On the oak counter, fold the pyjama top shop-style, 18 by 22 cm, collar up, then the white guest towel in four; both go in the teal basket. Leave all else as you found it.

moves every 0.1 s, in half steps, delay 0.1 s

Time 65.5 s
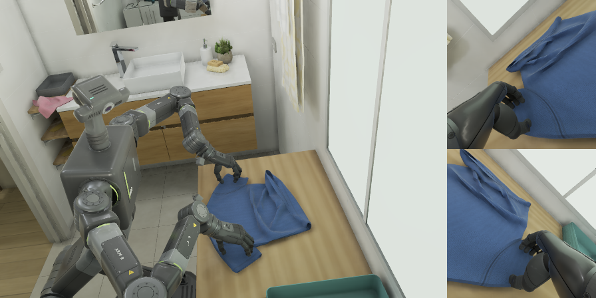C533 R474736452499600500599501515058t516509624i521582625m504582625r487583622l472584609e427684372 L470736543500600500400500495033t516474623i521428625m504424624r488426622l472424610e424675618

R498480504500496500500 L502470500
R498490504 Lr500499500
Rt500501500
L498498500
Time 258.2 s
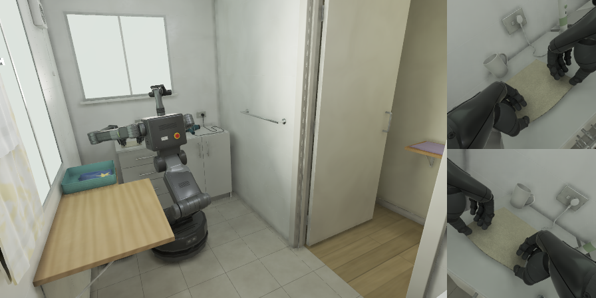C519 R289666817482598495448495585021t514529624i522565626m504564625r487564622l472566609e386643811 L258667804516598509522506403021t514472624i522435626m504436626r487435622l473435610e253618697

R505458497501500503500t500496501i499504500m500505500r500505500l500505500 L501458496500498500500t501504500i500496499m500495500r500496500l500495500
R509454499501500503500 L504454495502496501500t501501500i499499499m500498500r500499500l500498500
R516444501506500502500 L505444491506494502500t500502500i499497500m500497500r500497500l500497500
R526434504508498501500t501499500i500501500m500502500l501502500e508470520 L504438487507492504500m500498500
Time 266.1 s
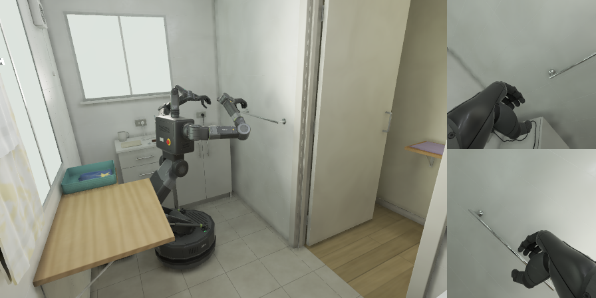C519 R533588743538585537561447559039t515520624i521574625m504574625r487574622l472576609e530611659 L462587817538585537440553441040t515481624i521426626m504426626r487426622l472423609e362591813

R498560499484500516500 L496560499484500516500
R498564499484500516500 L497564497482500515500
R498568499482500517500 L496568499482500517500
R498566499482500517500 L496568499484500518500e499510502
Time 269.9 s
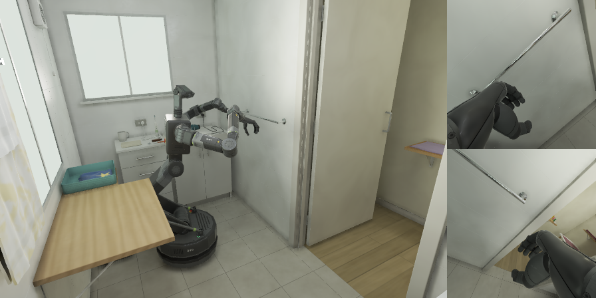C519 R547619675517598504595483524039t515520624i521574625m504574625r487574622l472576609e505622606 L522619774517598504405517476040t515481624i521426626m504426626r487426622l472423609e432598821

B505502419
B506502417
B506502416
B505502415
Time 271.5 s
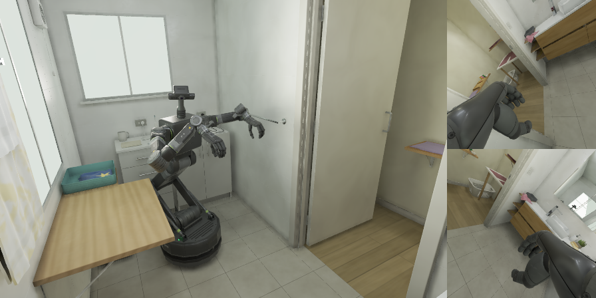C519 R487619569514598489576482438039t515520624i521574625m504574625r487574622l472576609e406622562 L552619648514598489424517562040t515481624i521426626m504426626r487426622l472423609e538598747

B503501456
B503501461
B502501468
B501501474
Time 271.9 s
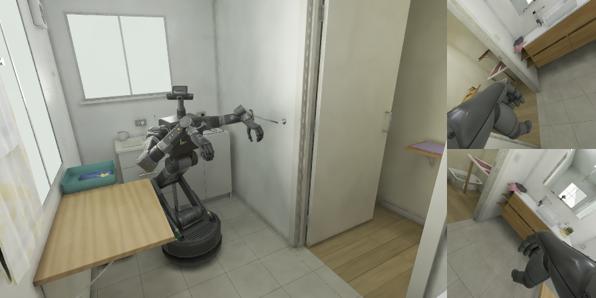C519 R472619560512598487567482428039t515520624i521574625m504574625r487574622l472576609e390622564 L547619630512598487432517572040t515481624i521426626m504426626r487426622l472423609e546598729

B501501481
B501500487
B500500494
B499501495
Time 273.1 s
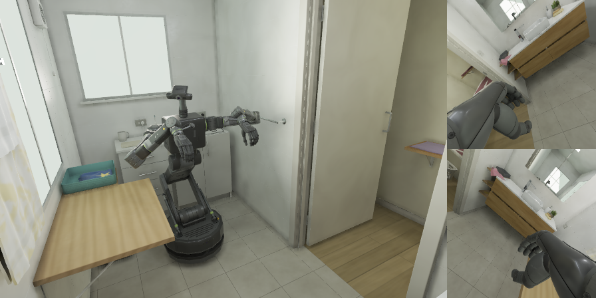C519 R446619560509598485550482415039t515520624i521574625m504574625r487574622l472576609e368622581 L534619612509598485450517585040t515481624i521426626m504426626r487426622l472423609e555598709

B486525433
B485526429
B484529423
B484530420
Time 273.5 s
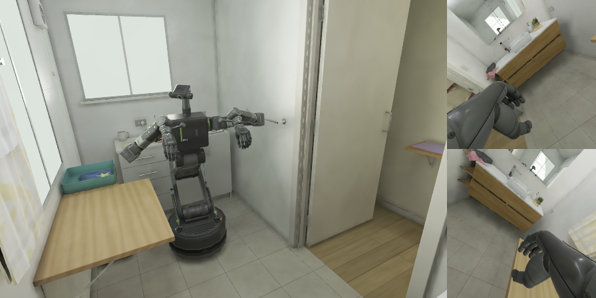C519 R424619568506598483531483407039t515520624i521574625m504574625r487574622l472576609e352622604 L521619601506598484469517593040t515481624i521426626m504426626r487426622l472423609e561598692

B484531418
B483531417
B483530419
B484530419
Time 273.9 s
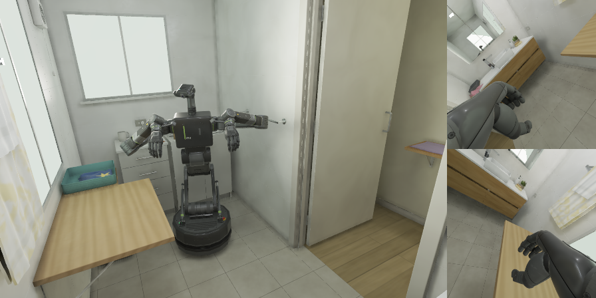C519 R401619584501598483507482402039t515520624i521574625m504574625r487574622l472576609e339622636 L503619592501598483493517598040t515481624i521426626m504426626r487426622l472423609e564598670

B484530420
B484529422
B484529424
B485527429
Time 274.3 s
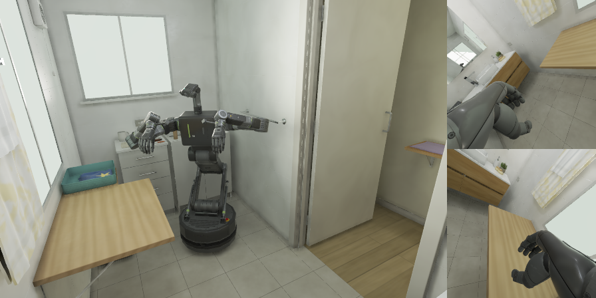C519 R382619604497598483483483403039t515520624i521574625m504574625r487574622l472576609e335622670 L483619587497598483516517597040t515481624i521426626m504426626r487426622l472423609e561598649

B487524434
B488522439
B488521444
B489518451
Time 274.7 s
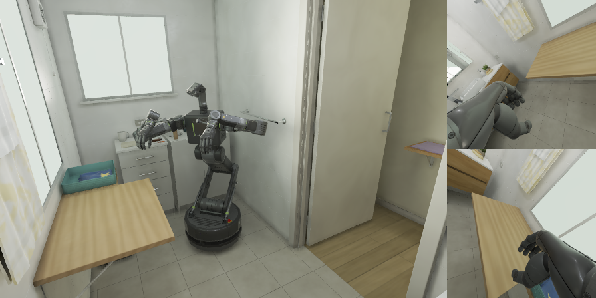C519 R371619624494598484465482408039t515520624i521574625m504574625r487574622l472576609e338622698 L467619587494598484535517592040t515481624i521426626m504426626r487426622l472423609e555598632

B491515459
B493512467
B494510474
B496506483
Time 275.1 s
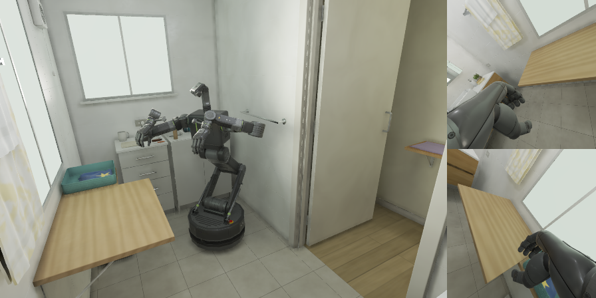C519 R366619636492598484454482413039t515520624i521574625m504574625r487574622l472576609e343622716 L457619589492598484546517587040t515481624i521426626m504426626r487426622l472423609e549598622

B498503491
hold
hold
hold
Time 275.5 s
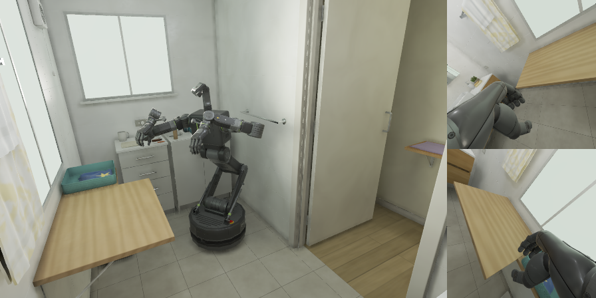C519 R365619639491598485452482414039t515520624i521574625m504574625r487574622l472576609e344622720 L455619589492598485548517586040t515481624i521426626m504426626r487426622l472423609e547598619

hold
L501502503
L499522502495504503500
L497544503492508504500
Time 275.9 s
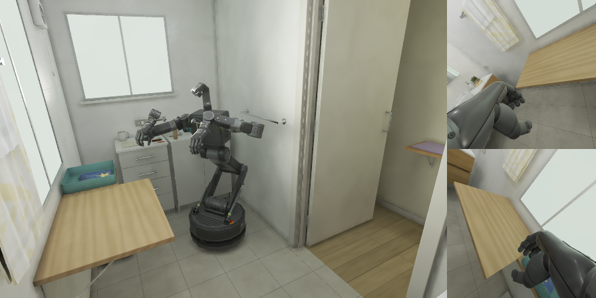C519 R365619639491598485452482414039t515520624i521574625m504574625r487574622l472576609e344622720 L455620589491598484548518586040t515481624i521426626m504426626r487426622l472423609e547599619

L494564504490512505500
L492576504489514509500
L494586504486516510500
L494592504486518510500
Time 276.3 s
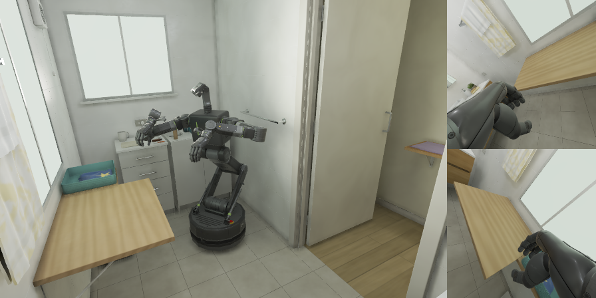C519 R365619639492598485452482414039t515520624i521574625m504574625r487574622l472576609e344622720 L453634589485596478554527580040t515481624i521426626m504426626r487426622l472423609e552605621

L492598504486518512500e529542520
L493600502486518512500e526540519
L493598502486518512500
L492598504486518512500
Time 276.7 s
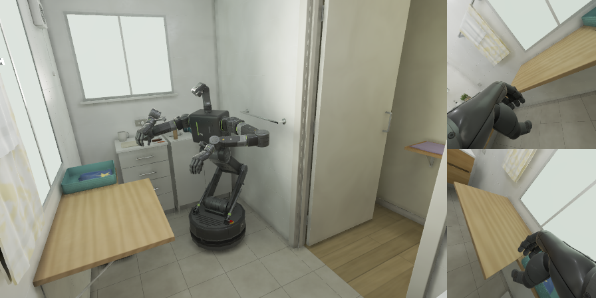C519 R365619639491598485452482414039t515520624i521574625m504574625r487574622l472576609e344622720 L452655589474592471561539569040t515481624i521426626m504426626r487426622l472423609e558614625

L493590502488516513500
L495582503489514513500
L495570503490512512500
L495556503491512508500
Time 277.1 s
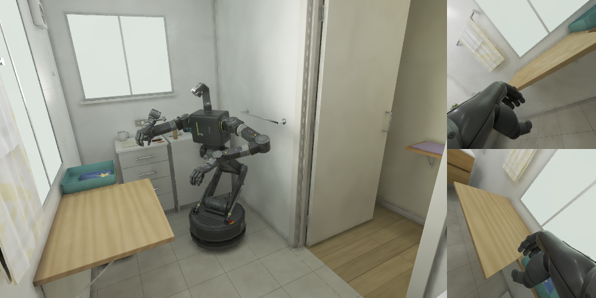C519 R365619639491598485452482414039t515520624i521574625m504574625r487574622l472576609e344622720 L450673589463587467564550558040t515481624i521426626m504426626r487426622l472423609e560625628

L497534501
hold
hold
hold
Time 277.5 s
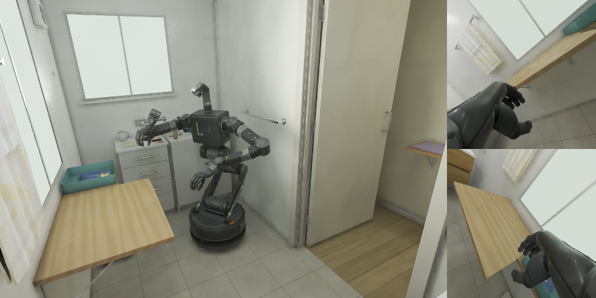C519 R365619639491598485452482414039t515520624i521574625m504574625r487574622l472576609e344622720 L449680589459585466566553554040t515481624i521426626m504426626r487426622l472423609e560630630

hold
L497472501500498500500
L496448501503494499500e497470489
L496430501503492499500e496460486
L495424503503492497500
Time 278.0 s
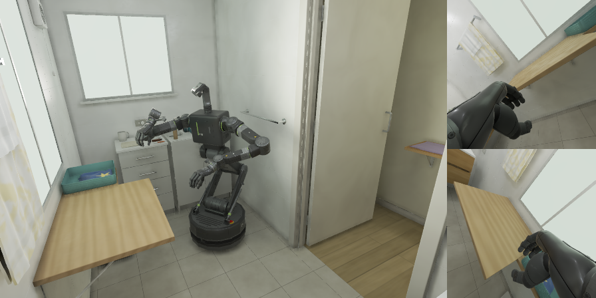C519 R365619639491598485452482414039t515520624i521574625m504574625r487574622l472576609e344622720 L449674589460585466565552556040t515481624i521426626m504426626r487426622l472423609e560628629

L493416502503490497500
L493406502503490497500
L491400501504490495500
L491394501504488495500
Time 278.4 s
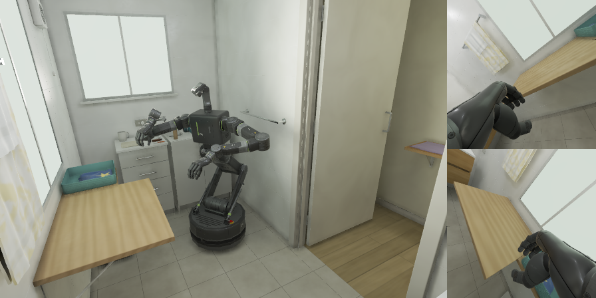C519 R365619639491598485452482414039t515520624i521574625m504574625r487574622l472576609e344622720 L448658589464587465561550561040t515481624i521426626m504426626r487426622l472423609e559620626

L491388501504488495500e473454479
L493388502504488495500e473450479
L492386499503486497500e467448479
L492388499505486497500
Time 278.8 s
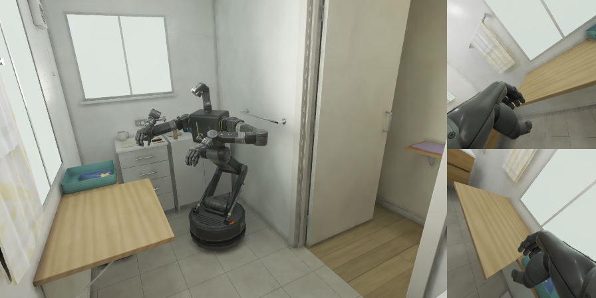C519 R365619639491598485452482414039t515520624i521574625m504574625r487574622l472576609e344622720 L446636589470589465558546568040t515481624i521426626m504426626r487426622l472423609e554611622

L492388499505488497500
L493390502504488495500
L493396502503488497500
L492402499503488497500e457444490
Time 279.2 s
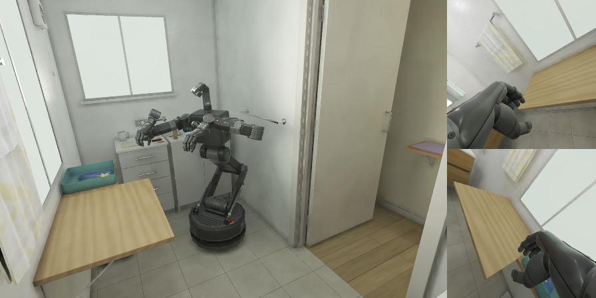C519 R365619639491598485452482414039t515520624i521574625m504574625r487574622l472576609e344622720 L445613589476591466552542574040t515481624i521426626m504426626r487426622l472423609e546601619

L494410500503490497500
L496416501503492497500
L496430501503492499500
L496440501503492499500
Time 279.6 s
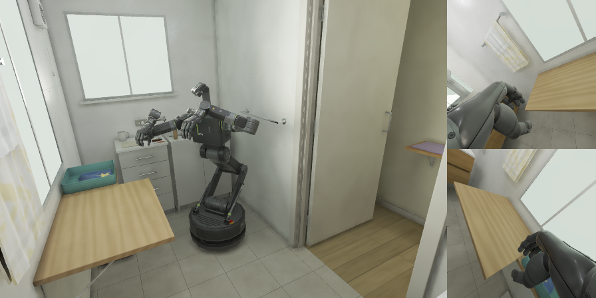C519 R365619639491598485452482414039t515520624i521574625m504574625r487574622l472576609e344622720 L443595588480592467548539579040t515481624i521426626m504426626r487426622l472423609e538590617

L497464501
L501484503
hold
hold
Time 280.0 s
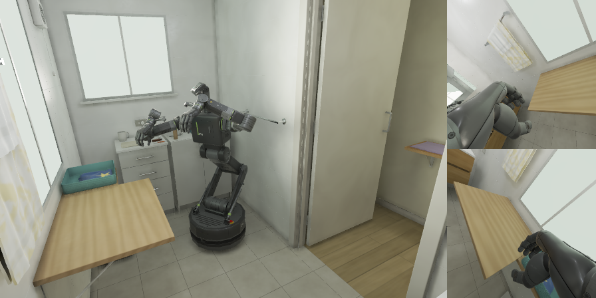C519 R365619639492598485452482414039t515520624i521574625m504574625r487574622l472576609e344622720 L443587588482593467545537581040t515481624i521426626m504426626r487426622l472423609e534586617

hold
hold
hold
B503500503
B509501509
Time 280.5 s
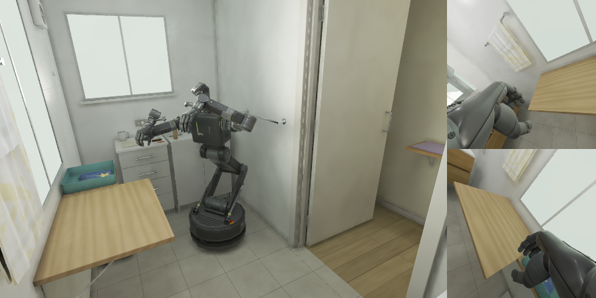C519 R365619639491598485452482414039t515520624i521574625m504574625r487574622l472576609e344622720 L443587588482593467545538581040t515481624i521426626m504426626r487426622l472423609e534586617

B516502515
B523502521
B530503527
B535504533
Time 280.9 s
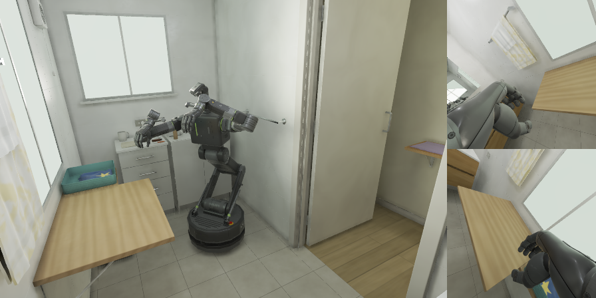C519 R367619627492598484457482412039t515520624i521574625m504574625r487574622l472576609e342622709 L447587580483593466541538583040t515481624i521426626m504426626r487426622l472423609e536586614

B541504539
B545505543
B550506547
L502498501 B554507551
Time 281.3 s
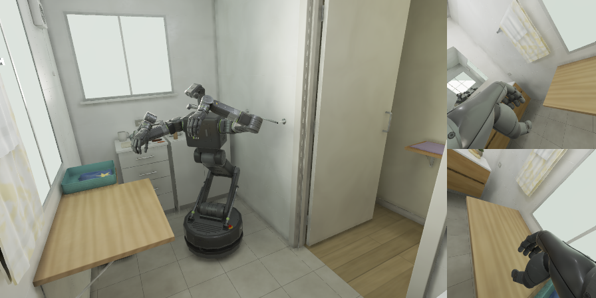C519 R373619598494598483468482407039t515520624i521574625m504574625r487574622l472576609e339622679 L458587561488593464531538587040t515481624i521426626m504426626r487426622l472423609e542586606

B557507554
B560507556
B562508559
B563509560
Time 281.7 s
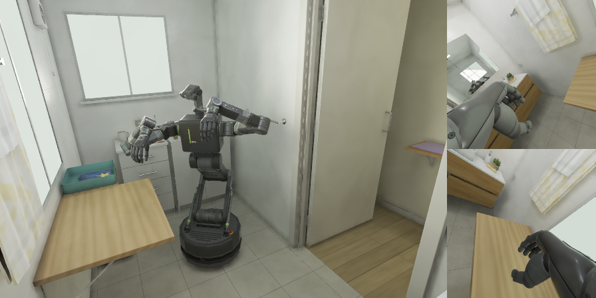C519 R387619559497598483483482403039t515520624i521574625m504574625r487574622l472576609e340622635 L477587537494593463516538591040t515481624i521426626m504426626r487426622l472423609e552586596

B564509560
B563508560
B563508560
B561508558
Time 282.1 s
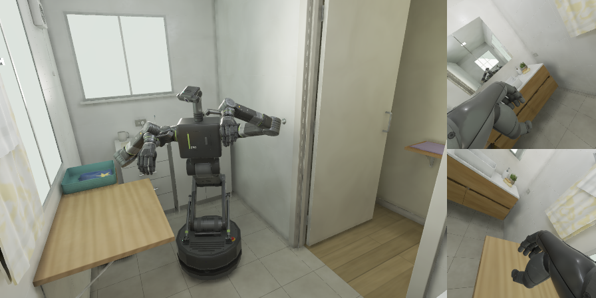C519 R410619520500598483501483402039t515520624i521574625m504574625r487574622l472576609e350622586 L503587515501593463499537593040t515481624i521426626m504426626r487426622l472423609e566586587

B559507556
B555507552
B552506548
B549506546
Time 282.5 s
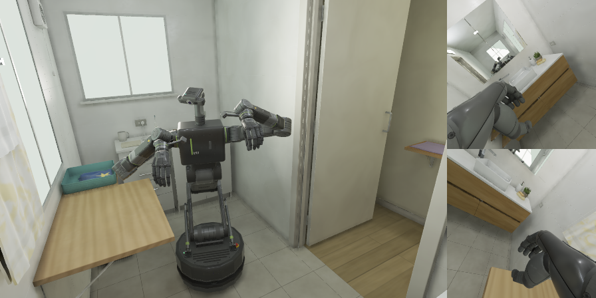C519 R437620489503598483518483403039t515520624i521574625m504574625r487574622l472576609e367622544 L529587500507593463484537591040t515481624i521426626m504426626r487426622l472423609e580586581

B543505541
B538504536
B532503531
B526503525
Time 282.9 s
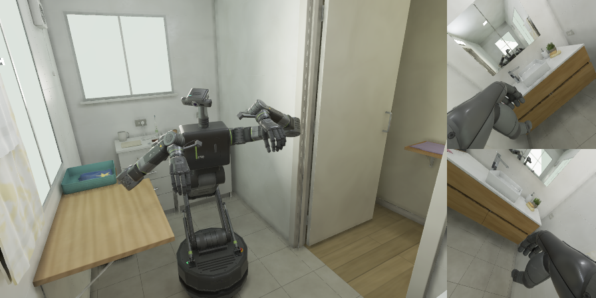C519 R459619470505598483529483406039t515520624i521574625m504574625r487574622l472576609e384622514 L550587491511593464473537589040t515481624i521426626m504426626r487426622l472423609e591586578

B520502519
B514501513
B507500506
B504500504
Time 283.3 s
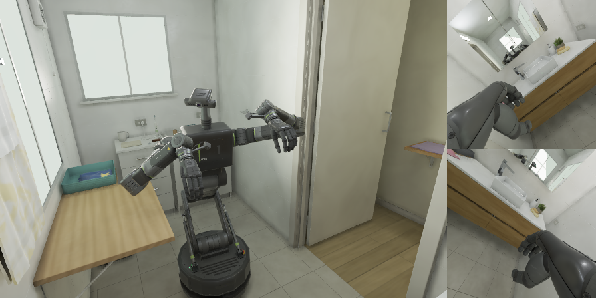C519 R470619463506598484534483408039t515520624i521574625m504574625r487574622l472576609e394622500 L559587488513593465468537587040t515481624i521426626m504426626r487426622l472423609e596586577

B507500509
B516499519
B524498529
B532498538
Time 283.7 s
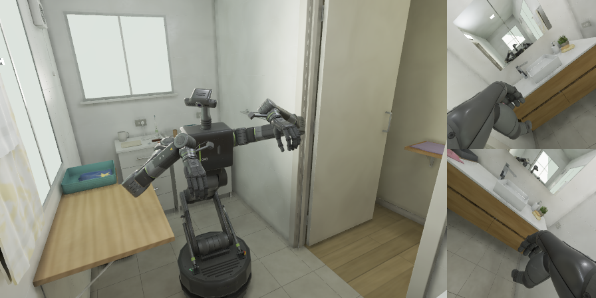C519 R476619459507598483538482409039t515520624i521574625m504574625r487574622l472576609e398622494 L564586489515592465465538585040t515481624i521426626m504426626r487426622l472423609e598586577

B540498546
B546498553
B551498560
B554498565
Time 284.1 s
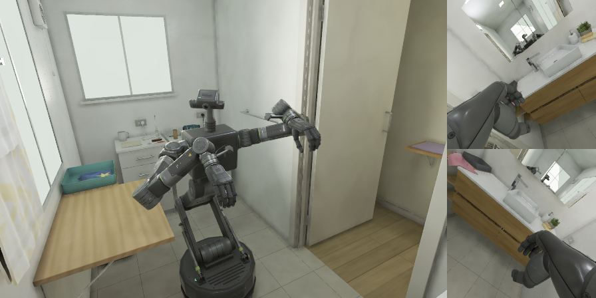C519 R503619444509598485551482416039t515520624i521574625m504574625r487574622l472576609e418622470 L585586486519593468452538580040t515481624i521426626m504426626r487426622l472423609e605586579

B557498568
B560499571
B562499573
B562499573
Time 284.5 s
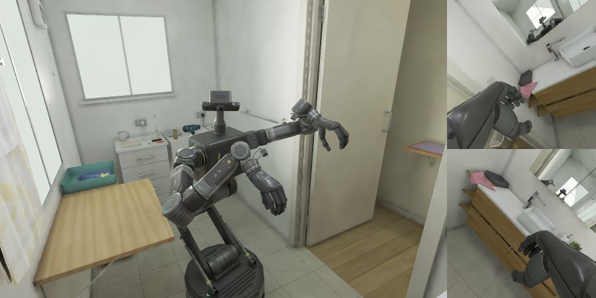C519 R544619430512598487567482428039t515520624i521574625m504574625r487574622l472576609e455622439 L616587489526593473437538568040t515481624i521426626m504426626r487426622l472423609e616586584

B561498572
B559498570
B556498566
B551498560
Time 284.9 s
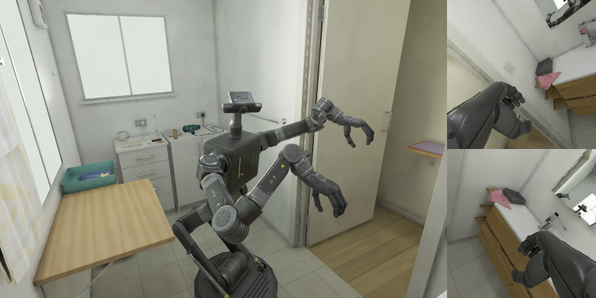C519 R589619426514598490581483444039t515520624i521574625m504574625r487574622l472576609e500622415 L646587498531593479424537553040t515481624i521426626m504426626r487426622l472423609e626586591

B546498554
B540499547
B533499539
B525498530
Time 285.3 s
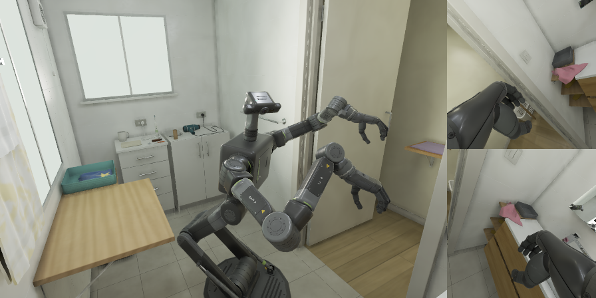C519 R621619429516598492589483457039t515520624i521574625m504574625r487574622l472576609e538622404 L667587509534593484417537540040t515481624i521426626m504426626r487426622l472423609e632586598

B517498520
B509499511
hold
hold
